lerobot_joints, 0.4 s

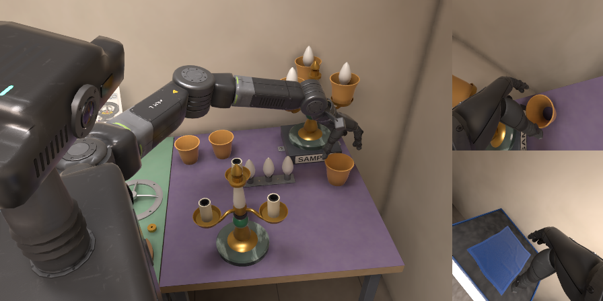R joints 18 108 19 87 107 -90 4, 341 -519 509, 0 0 -100, 100 0 0, 96, tips 15 -12 123, 21 106 124, 4 106 125, -13 107 122, -28 104 102. L joints 87 44 -103 58 84 -40 20, 656 368 119, 0 0 -100, -100 0 0, 94, tips 15 7 124, 24 -101 126, 6 -101 125, -10 -41 66, -21 -39 60. Torso joints 377. Base. Camera 91 -308 811, 24 74 -62, 93 -37 -8
{"right_j1.pos": 18.0, "right_j2.pos": 108.3, "right_j3.pos": 19.2, "right_j4.pos": 87.5, "right_j5.pos": 107.3, "right_j6.pos": -89.7, "right_j7.pos": 3.5, "right_grip.pos": 100, "right_thumb_x.pos": 14.9, "right_thumb_y.pos": -12.0, "right_thumb_z.pos": 123.1, "right_index_x.pos": 21.1, "right_index_y.pos": 105.7, "right_index_z.pos": 124.2, "right_middle_x.pos": 3.9, "right_middle_y.pos": 106.3, "right_middle_z.pos": 125.3, "right_ring_x.pos": -12.6, "right_ring_y.pos": 106.7, "right_ring_z.pos": 121.6, "right_little_x.pos": -28.2, "right_little_y.pos": 104.4, "right_little_z.pos": 102.2, "left_j1.pos": 86.6, "left_j2.pos": 43.6, "left_j3.pos": -103.2, "left_j4.pos": 57.6, "left_j5.pos": 84.1, "left_j6.pos": -39.9, "left_j7.pos": 20.5, "left_grip.pos": 97, "left_thumb_x.pos": 14.5, "left_thumb_y.pos": 7.3, "left_thumb_z.pos": 124.4, "left_index_x.pos": 23.9, "left_index_y.pos": -101.3, "left_index_z.pos": 125.7, "left_middle_x.pos": 6.1, "left_middle_y.pos": -101.2, "left_middle_z.pos": 125.4, "left_ring_x.pos": -9.6, "left_ring_y.pos": -40.6, "left_ring_z.pos": 65.8, "left_little_x.pos": -21.0, "left_little_y.pos": -39.0, "left_little_z.pos": 59.7, "t1.pos": 377.5, "forward.pos": 0.0, "left.pos": 0.0, "turn_left.pos": 0.0}

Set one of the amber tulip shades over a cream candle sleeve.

{"right_j1.pos": 18.0, "right_j2.pos": 108.3, "right_j3.pos": 19.2, "right_j4.pos": 87.5, "right_j5.pos": 107.3, "right_j6.pos": -89.7, "right_j7.pos": 3.5, "right_grip.pos": 100, "right_thumb_x.pos": 14.9, "right_thumb_y.pos": -12.0, "right_thumb_z.pos": 123.1, "right_index_x.pos": 21.1, "right_index_y.pos": 105.6, "right_index_z.pos": 124.3, "right_middle_x.pos": 3.9, "right_middle_y.pos": 106.3, "right_middle_z.pos": 125.3, "right_ring_x.pos": -12.6, "right_ring_y.pos": 106.7, "right_ring_z.pos": 121.6, "right_little_x.pos": -28.2, "right_little_y.pos": 104.3, "right_little_z.pos": 102.2, "left_j1.pos": 85.9, "left_j2.pos": 43.3, "left_j3.pos": -103.2, "left_j4.pos": 57.2, "left_j5.pos": 83.5, "left_j6.pos": -39.2, "left_j7.pos": 20.9, "left_grip.pos": 97, "left_thumb_x.pos": 14.6, "left_thumb_y.pos": 7.2, "left_thumb_z.pos": 124.5, "left_index_x.pos": 24.0, "left_index_y.pos": -101.3, "left_index_z.pos": 125.7, "left_middle_x.pos": 5.9, "left_middle_y.pos": -101.3, "left_middle_z.pos": 125.2, "left_ring_x.pos": -9.7, "left_ring_y.pos": -40.7, "left_ring_z.pos": 65.2, "left_little_x.pos": -20.8, "left_little_y.pos": -38.9, "left_little_z.pos": 59.7, "t1.pos": 377.5, "forward.pos": 0.1, "left.pos": 0.0, "turn_left.pos": 0.0}
